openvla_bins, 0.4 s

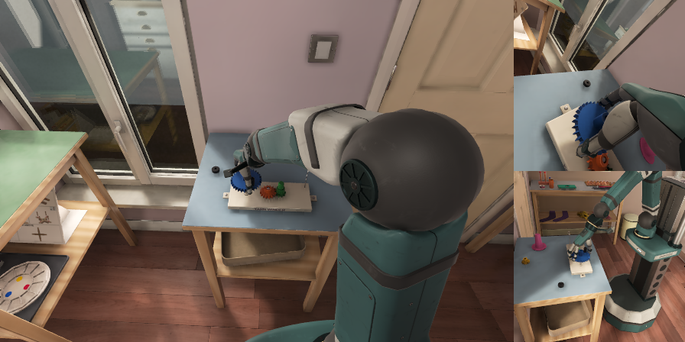R -39 23 760, 0 72 70, -36 -65 67, 84, tips 16 -2 125, 22 96 127, 3 98 125. Camera 1436, 0 -71 -70

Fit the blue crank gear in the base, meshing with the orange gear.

128 134 133 128 128 128 184 128 128 128 128 128 128 129 128 128
